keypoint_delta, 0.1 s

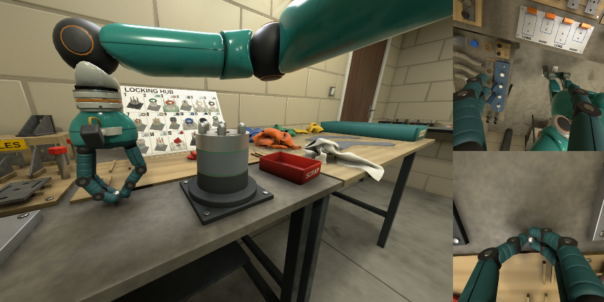R -203 147 255, 0 100 0, -87 0 -49, 1, tips 0 -9 145, 12 9 146, -12 8 147. L -460 -243 -172, 0 100 0, 77 0 64, 126, tips 0 75 145, 12 -74 147, -12 -74 147. Base. Head -40 15. Camera 1020, 0 26 97, 100 0 0

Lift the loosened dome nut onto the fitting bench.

R500505500496500498504500502t500505498i500496498m500496498 L500500500 B500500500
